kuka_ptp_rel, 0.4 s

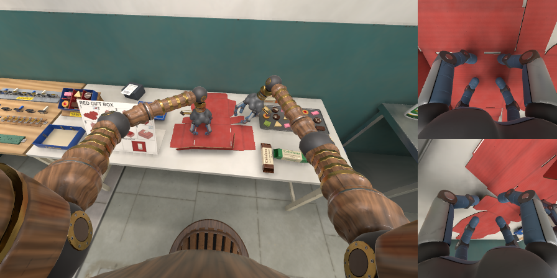R joints 23 56 -55 51 67 -85 -78, 845 -154 913, -3 43 -90, -5 90 43, 64, tips 0 -38 177, 45 0 179, 0 45 179, -45 0 179. L joints 29 64 -92 76 65 -82 -83, 745 108 871, 0 0 -100, 67 74 0, 70, tips 0 45 179, 45 0 179, 0 -45 179, -45 0 179. Torso joints 450. Base. Head 5 55. Camera 106 4 1683, 57 5 -82, 9 -100 0

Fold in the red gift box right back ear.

R: PTP_REL {A1 -1.34, A2 -0.80, A3 0.28, A4 -2.78, A5 -0.47, A6 2.05, A7 -1.69}
R: GRIP(69.9)
R: SET_thumb({thumb_x 0.0, thumb_y -1.3, thumb_z 1.1})
L: GRIP(72.5)
